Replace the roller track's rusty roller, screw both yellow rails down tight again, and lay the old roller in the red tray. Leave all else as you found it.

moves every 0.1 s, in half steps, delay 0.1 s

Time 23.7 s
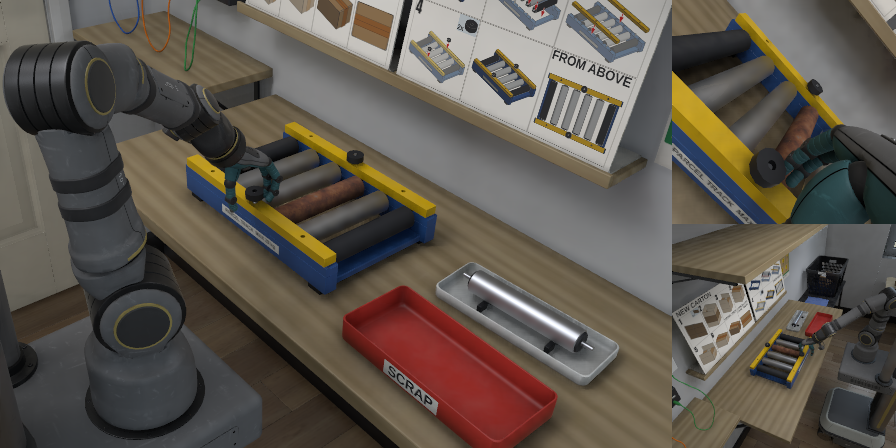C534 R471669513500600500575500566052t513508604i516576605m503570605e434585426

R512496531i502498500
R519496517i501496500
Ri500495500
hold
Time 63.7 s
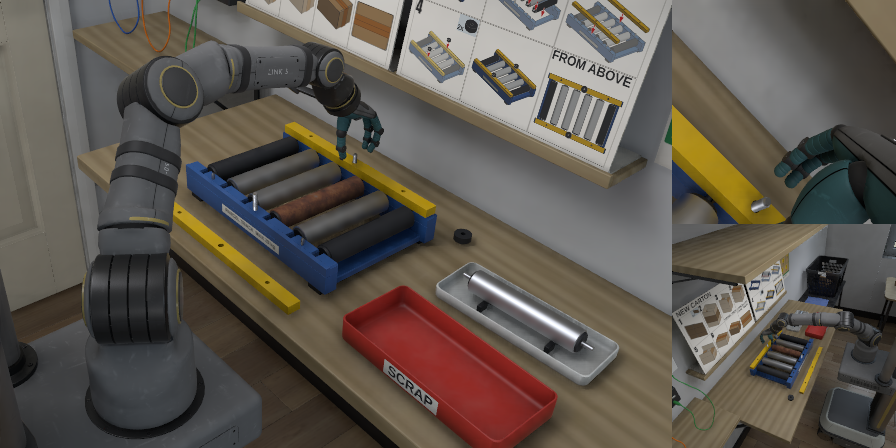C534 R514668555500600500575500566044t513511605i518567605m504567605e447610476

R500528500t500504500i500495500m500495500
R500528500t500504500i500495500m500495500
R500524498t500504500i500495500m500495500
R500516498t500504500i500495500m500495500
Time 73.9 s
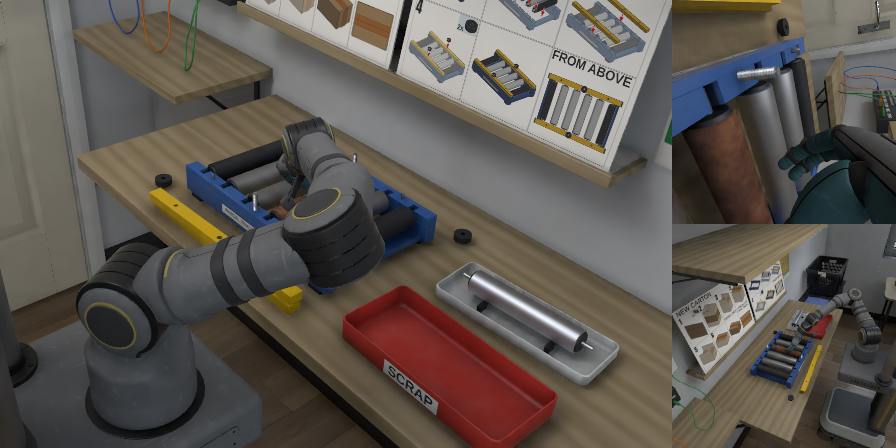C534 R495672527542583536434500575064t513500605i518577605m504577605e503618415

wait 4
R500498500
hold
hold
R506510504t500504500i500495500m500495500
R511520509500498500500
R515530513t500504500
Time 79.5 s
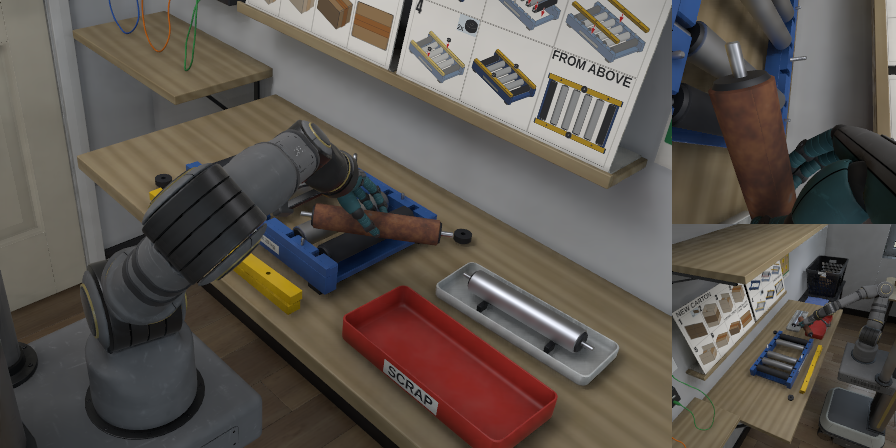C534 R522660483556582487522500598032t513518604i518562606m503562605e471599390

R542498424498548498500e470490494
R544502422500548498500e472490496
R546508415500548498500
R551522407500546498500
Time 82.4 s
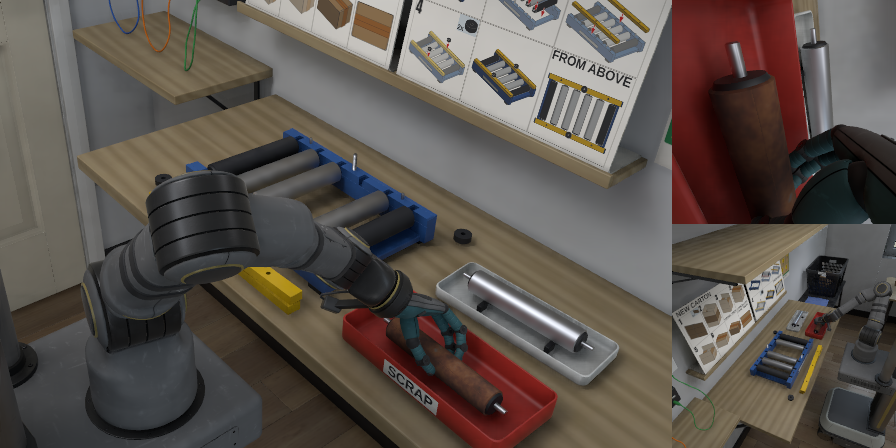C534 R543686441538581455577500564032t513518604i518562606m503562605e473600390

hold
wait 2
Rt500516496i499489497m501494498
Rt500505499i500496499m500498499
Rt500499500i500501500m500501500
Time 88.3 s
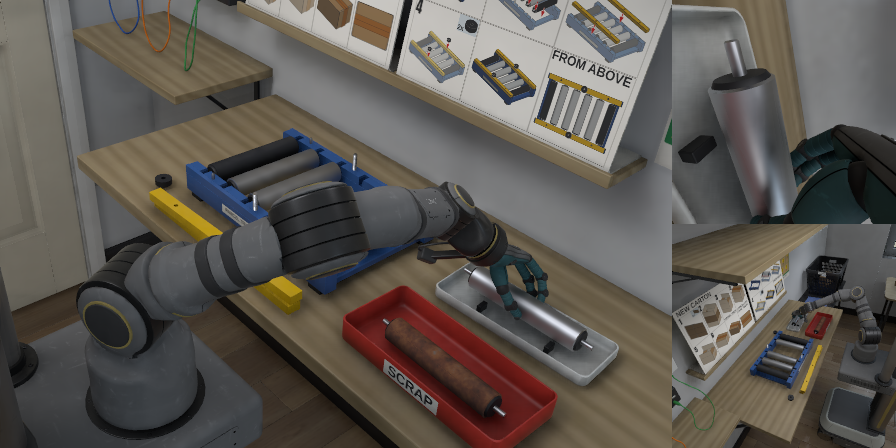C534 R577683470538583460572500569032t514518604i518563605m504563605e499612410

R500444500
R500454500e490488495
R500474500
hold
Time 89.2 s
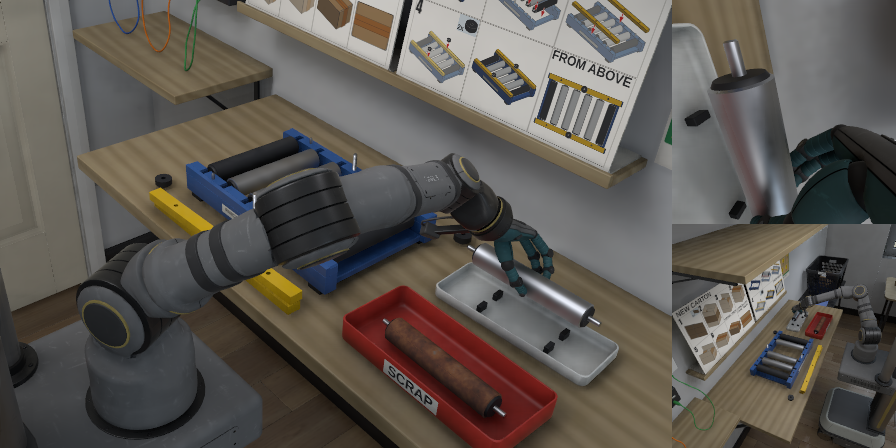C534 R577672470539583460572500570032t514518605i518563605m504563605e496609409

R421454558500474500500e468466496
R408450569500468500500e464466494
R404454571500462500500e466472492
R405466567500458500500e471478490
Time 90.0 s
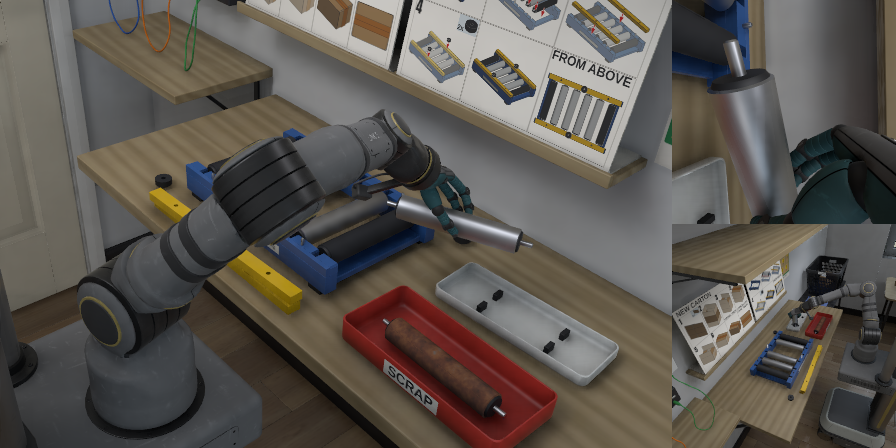C534 R549661491552583479538500592032t514518605i518562605m504563605e486600407

R427498554500452500500
R427498552500452500500
R427500552502452500500
R427498552502452500500
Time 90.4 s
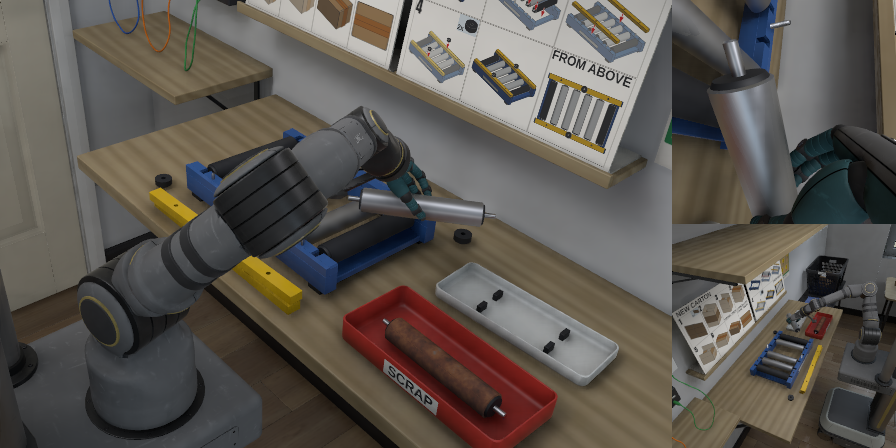C534 R537661501556582494511500599032t514518605i518562605m504563605e487602405

R427498554500452500500t500522494
R429498554500452500500e538536504
R429498554500452500500e543542510
R429500552500452500500
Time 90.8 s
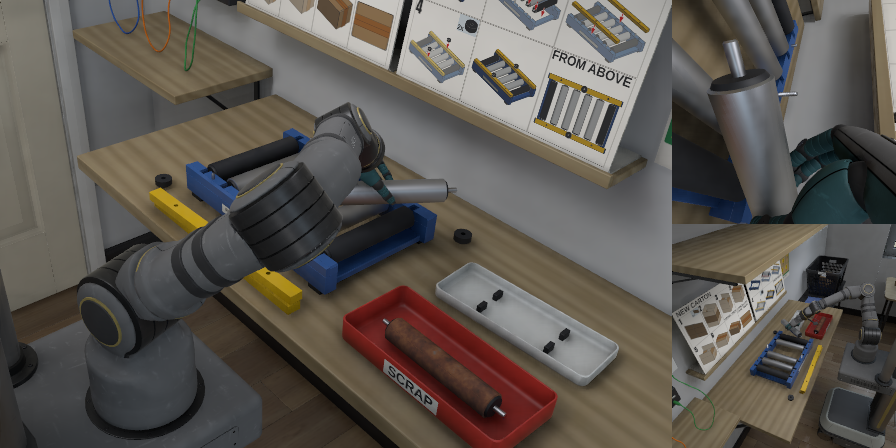C534 R522661512556582512479500598032t513518605i518562605m504563605e494608405

R429500552500452500500
R429498552500452500500
R429502552502452500500
R433522552502456500500
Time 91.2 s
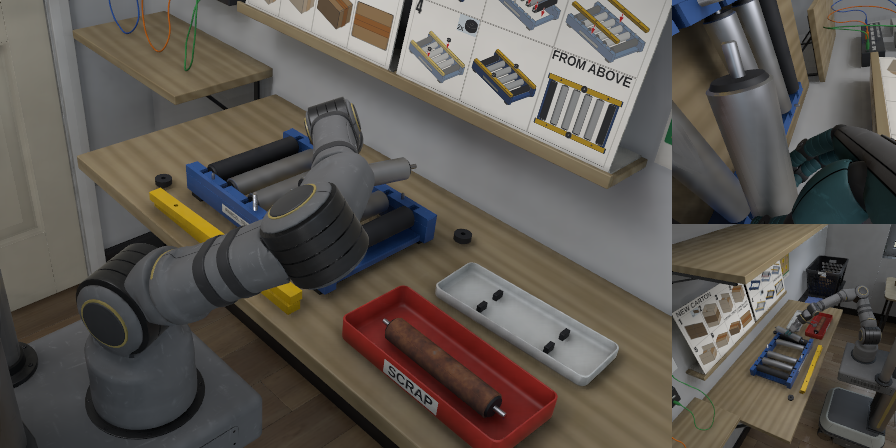C534 R512661520551582526455500589032t513518605i518562605m504563605e499613408

R438544547502464500500
R454556535500476500500e522530539
R469552522500486500500
R485534511
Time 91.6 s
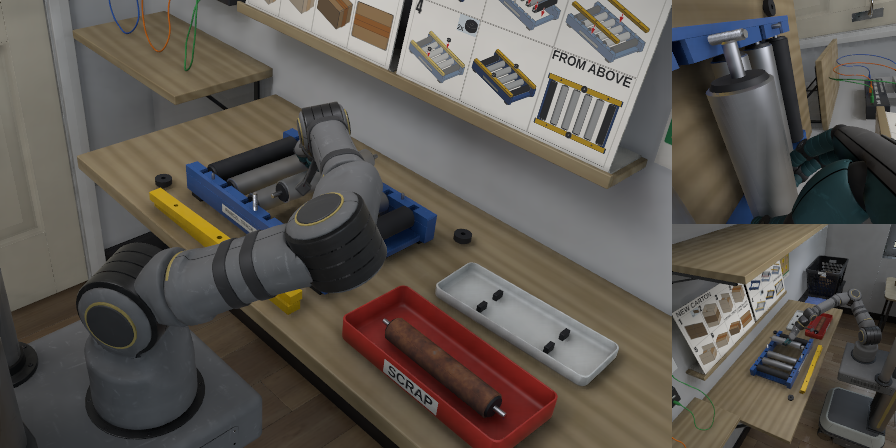C534 R501667529544582537436500577032t513518605i518562605m504563605e504619415

hold
hold
R500498498
hold
hold
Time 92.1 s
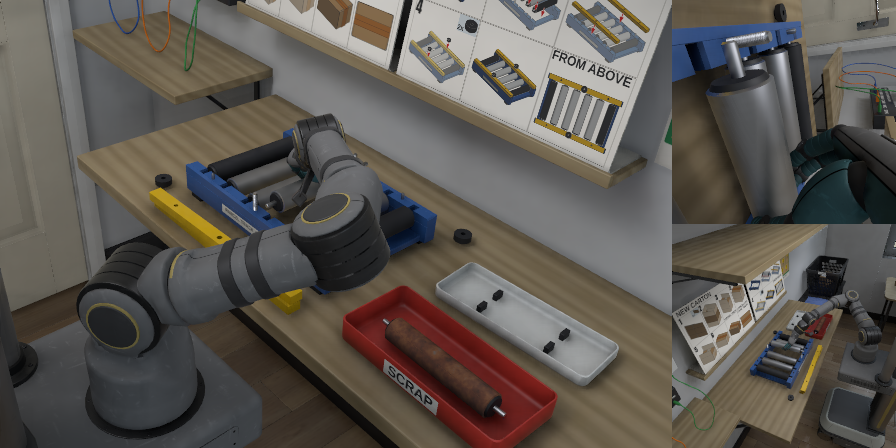C534 R499671531543582538434500575032t513518605i518562605m504563605e505621417

hold
hold
R500496498
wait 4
R500500500
R500502500500502498500
R500506500
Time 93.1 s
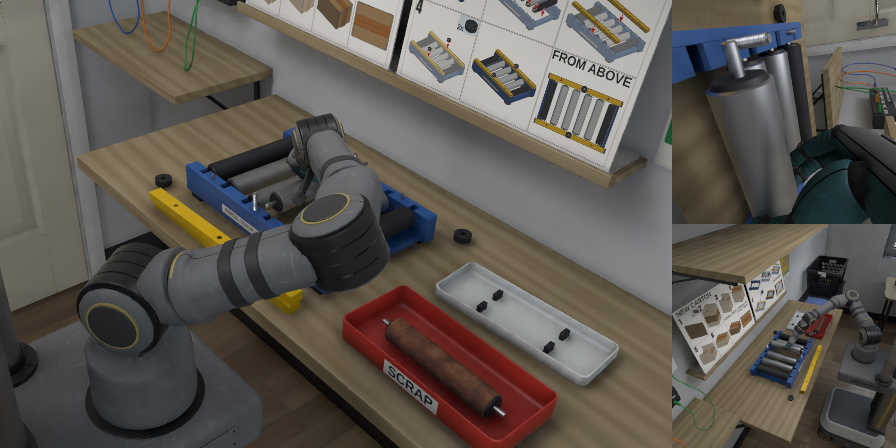C534 R499671530543582538434500575032t513518605i518562605m504563605e505621417

R500508500
R500510498
R500510498
R500510498
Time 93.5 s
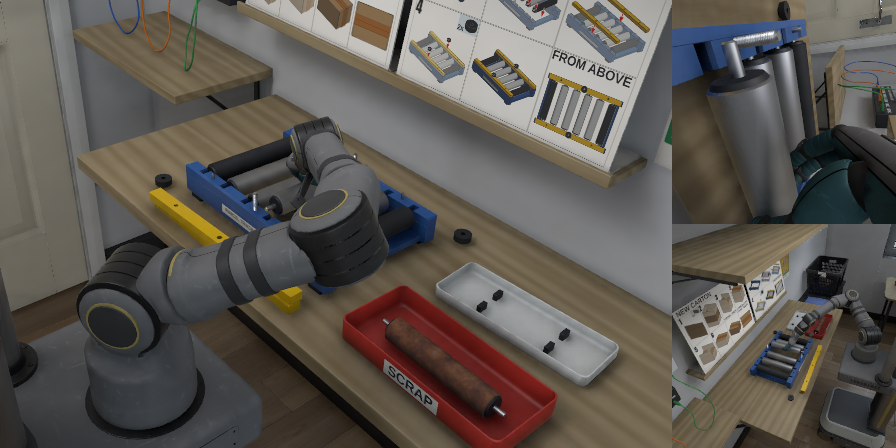C534 R498673530544581538435500576032t513518605i518562605m504563605e504620417

R500512500
R500512500
R500512500
R500510498
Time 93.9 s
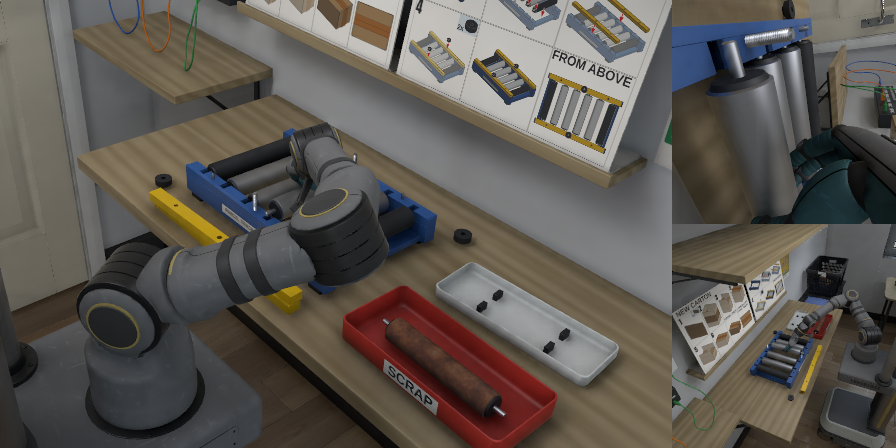C534 R498676530545581538435500576032t513518605i518562605m504563605e504620418

R500512498
R500512500
R500512500
R500510500
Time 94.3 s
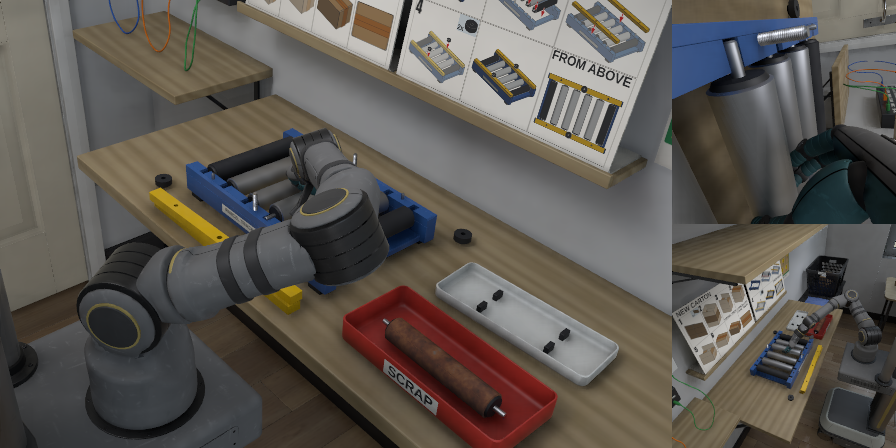C534 R498678530544581538435500576032t513518605i518562605m504563605e504620418

R500510498
R500512500
R500512500
hold
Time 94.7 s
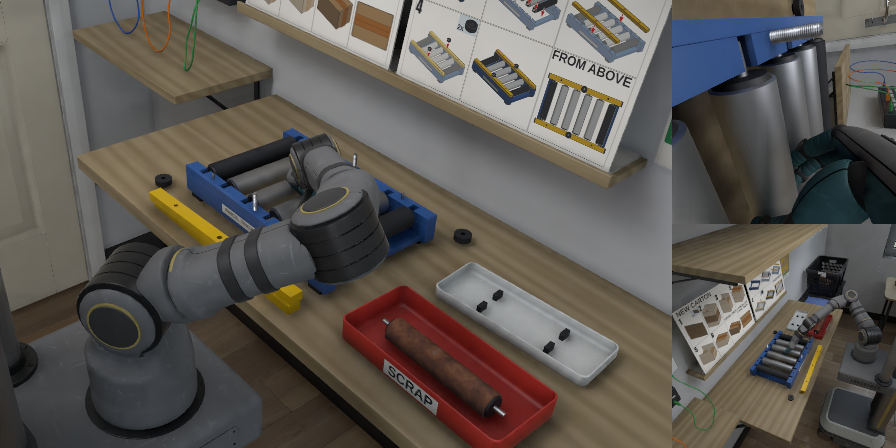C534 R498680531544581538435500576032t513518605i518562605m504563605e505620419

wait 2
Rt501511498i499492499m500497500
Rt501500500i500499500m500499500
Rt500499500i500501500m500501500
Rt500499500i500502500m500502500
R502498500t500499500i500502500m500503500
R500492498t500498500i500503500m500503500
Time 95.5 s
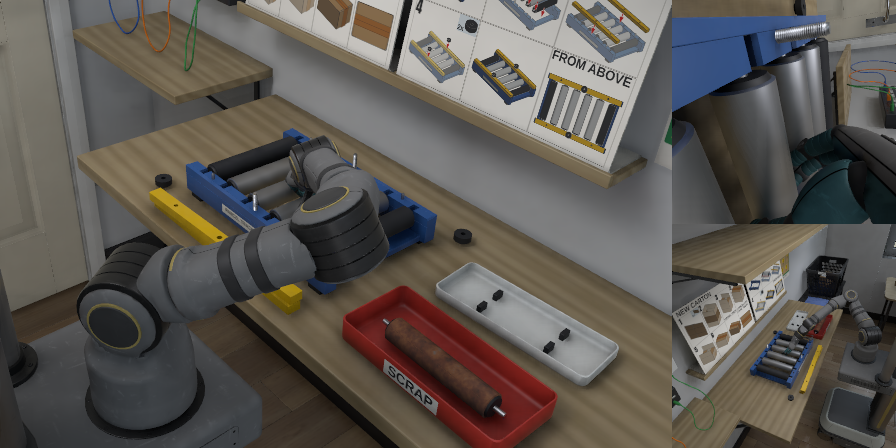C534 R498681530544581538435500576036t513516605i518565605m503565605e505620419

R494474494t500489500i500508500m500508500e499500488
R485454487i500509500m500508500
R475432479500506504500i500506500m500505500
R467420474500516508500t500497500
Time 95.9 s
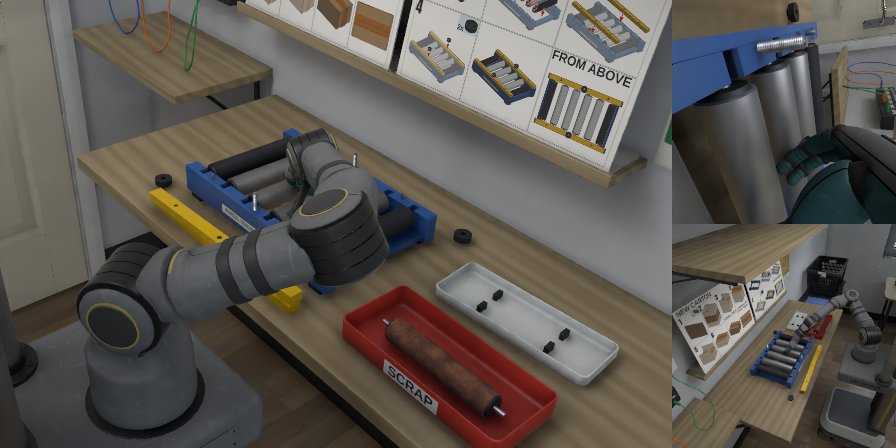C534 R496674529544581538435500576054t513506605i518573605m503573605e504619416

R463434474501526512500
R465456480501536516500
R469476486501542518500
R471482488501544520500e448442503
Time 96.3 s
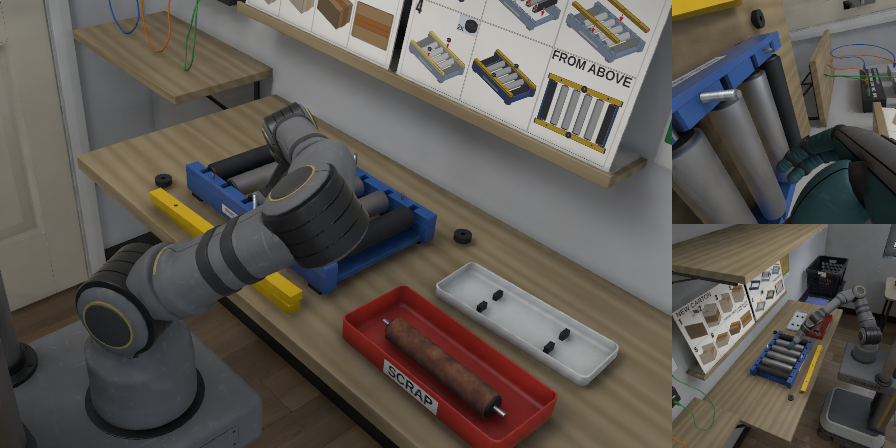C534 R491665525544584531448496585055t513505605i518573605m503573605e498610413

R471482488501544520500
R471482486501544522500
R471482486501544522500
R471484486503544520500
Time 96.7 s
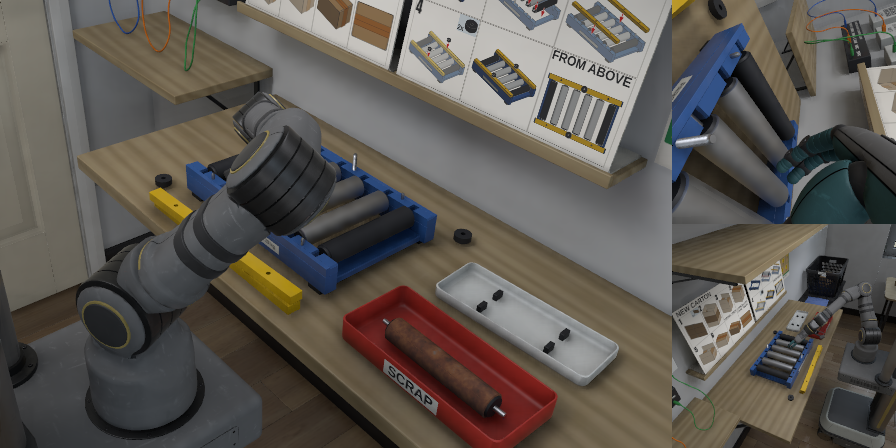C534 R486662522540589520473490596055t513506605i518573605m503573605e489601414

R469486486503544520500
R467488484501544520500
R465494480501544520500
R463498478501544520500
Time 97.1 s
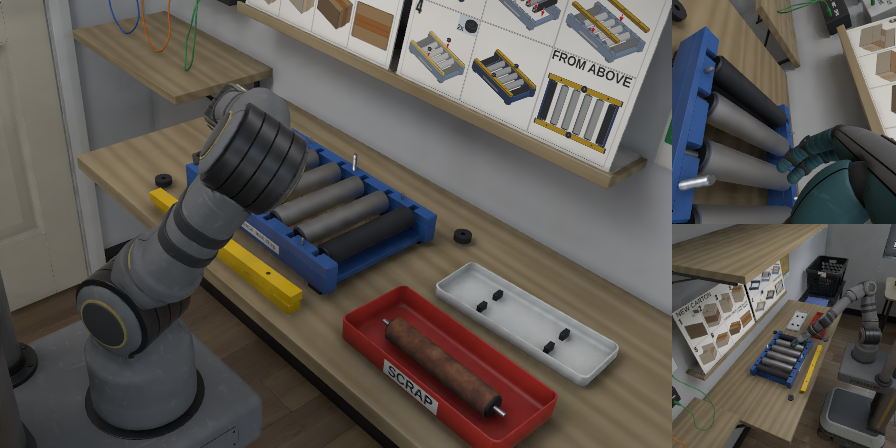C534 R480660519533594512500487599055t513506605i518573605m503573605e482595414

R461502476501544520500
R459502474501544520500
R459504474501544520500
R459504474501544520500
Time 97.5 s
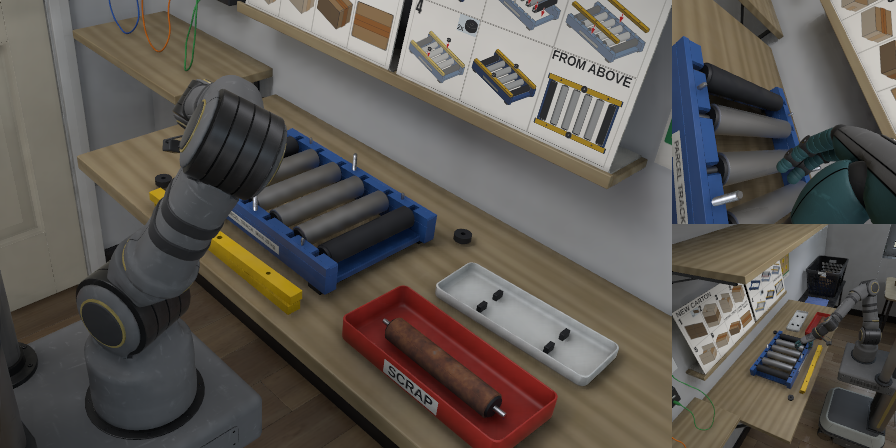C534 R472661515524597505528488595055t513506605i518573605m503573605e477592415

R459504474501544522500
R461504474501544520500
R461504474501544520500
R461510474501544520500
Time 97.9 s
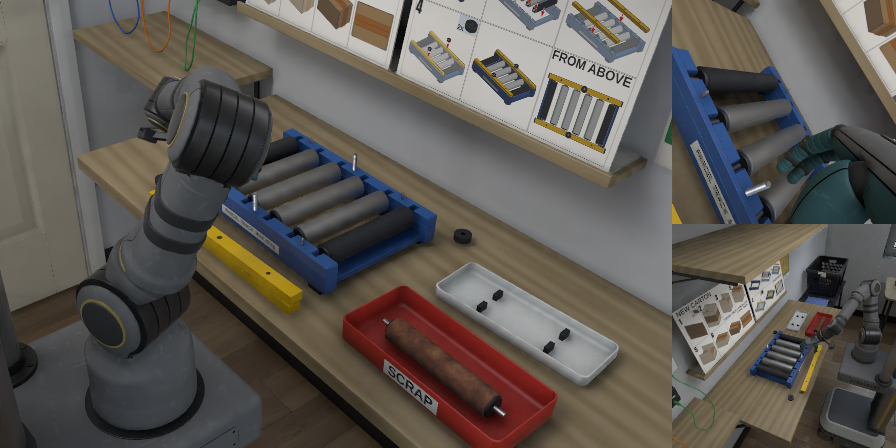C534 R465662510513599501553492584055t513506605i518573605m503573605e474590417

R469536480501540518500
R479564485501534516500
R490574493501526512500
R496564496500516508500
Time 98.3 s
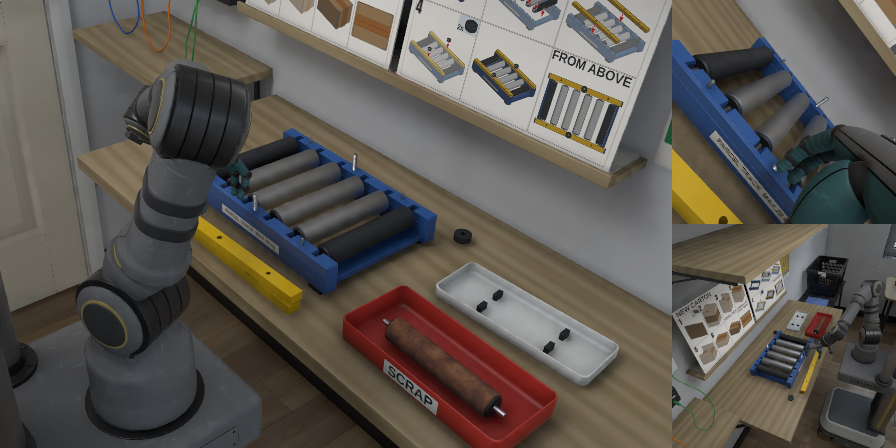C534 R459669507503600500571498570055t513506605i518573605m503573605e469588420

R502540498500508504500
hold
hold
hold
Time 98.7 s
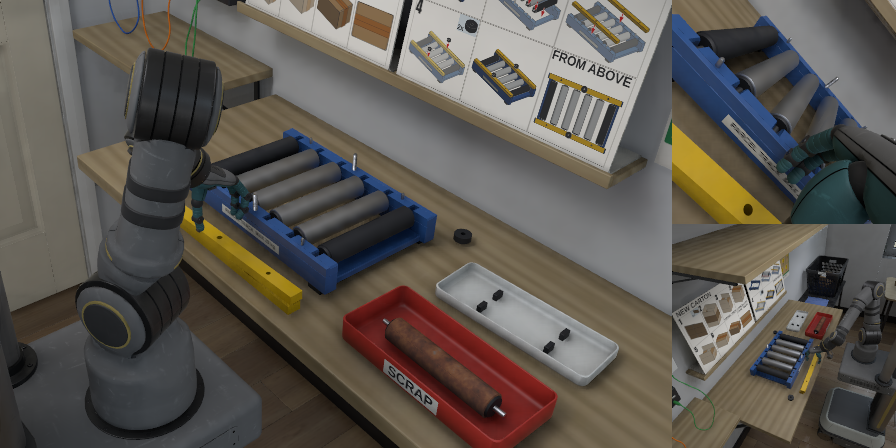C534 R458676507500600500575500566055t513506605i518573605m503573605e462586425

hold
R500508500t500503500i500495500m500495500
R500518500500498500500
R500528500500496500500i500495500m500495500
R500530502500494502500t500503500i500495500m500495500
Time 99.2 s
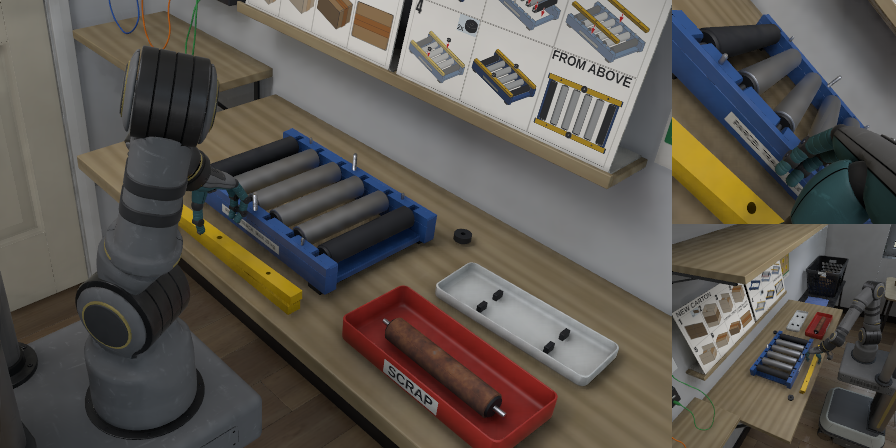C534 R458678507500600500575500567048t513508605i518569605m503569605e459585426

R500530500t500503500i500495500m500495500
R500530500500496500500i500495500m500495500
R500528500t500503500i500495500m500495500
R502526500500498500500t500503500i500495500m500495500
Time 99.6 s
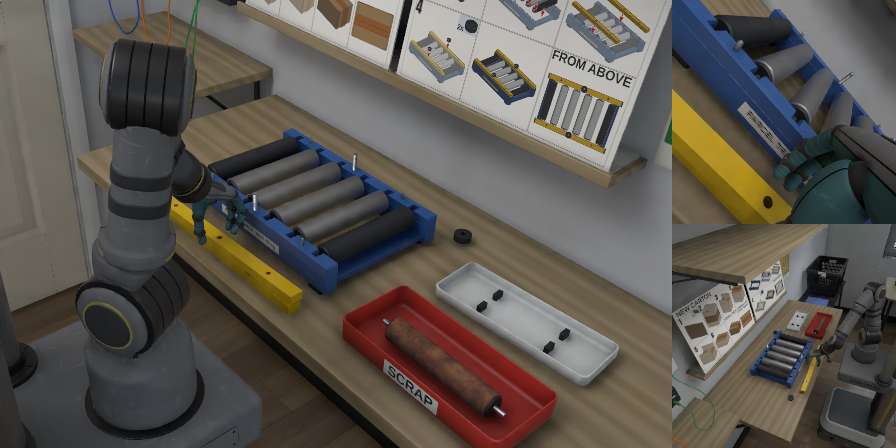C534 R458683507500600500573500568041t513510605i518564605m503564605e455584428

R502518500t500504500i500495500m500495500
Rt500505500i500495500m500495500
Rt500505500i500495500m500495500
Rt500505500i500495500m500495500
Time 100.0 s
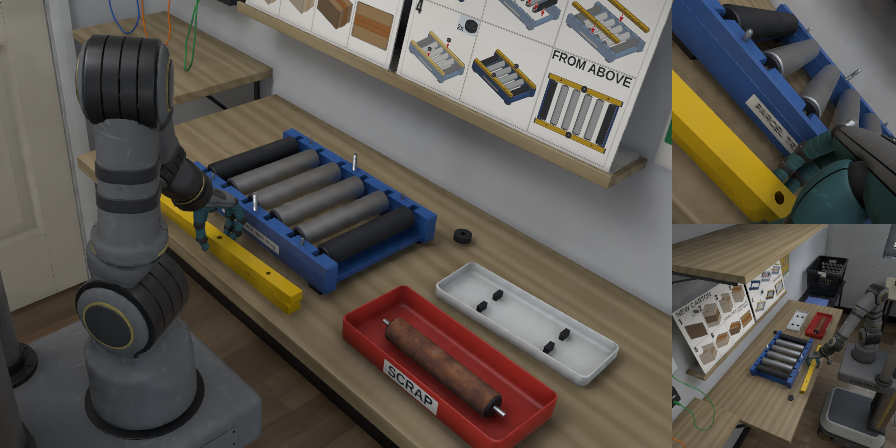C534 R458686507500600500572500569029t513515605i518557605m503558605e449584431

Rt500506500i500494500m500500499
Rt500506500i500494500m500501500
Rt500506500i500496500
Rt500503499i499497499m500499500
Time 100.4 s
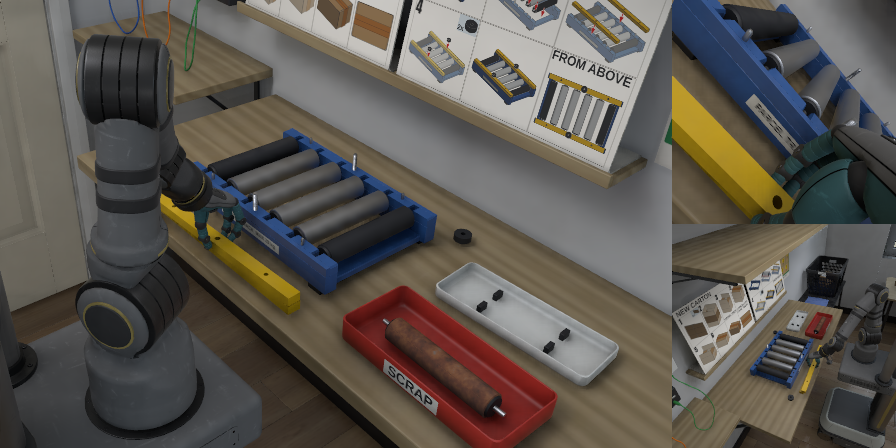C534 R458686507500600500572500569023t513520605i518553606m503557605e449584431

Rt500508498i499495498m500497499
Rt500512497i499492497m500496499
Rt501513497i500491497m500496499
Rt501513497i500490497m500496499
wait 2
R502496500
R502492500
